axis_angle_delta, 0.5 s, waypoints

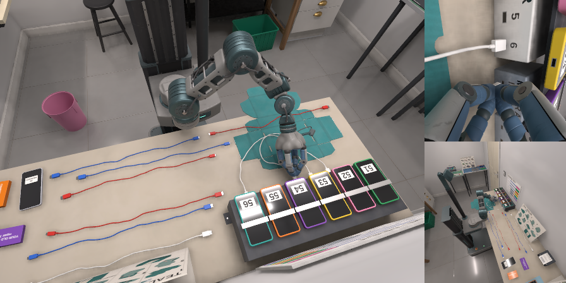R 552 356 862, 77 -2 -64, 44 -72 54, 0, tips 0 -9 159, 8 0 158, 0 9 158, -9 0 159. Base. Camera 779 -64 1668, -47 17 -86, 29 96 2

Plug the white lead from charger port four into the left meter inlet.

position: 0.9 0.0 0.0; thumb: 0.0 3.2 -2.3; index: -4.3 0.0 -3.7; middle: 0.0 -4.2 -3.7; ring: 4.3 0.0 -3.8
